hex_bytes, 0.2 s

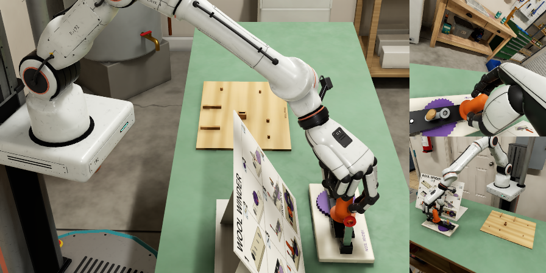R 286 876 988, 1 100 0, 77 -1 -64, 35, tips 22 38 175, 34 95 178, 8 95 177, -14 61 80, -32 59 72. Base. Camera 981, -1 58 81, 100 2 0

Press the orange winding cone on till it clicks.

7FC8007E0800800800B567F27D480980083580080D82C80D8037E384980B7F7841800800800
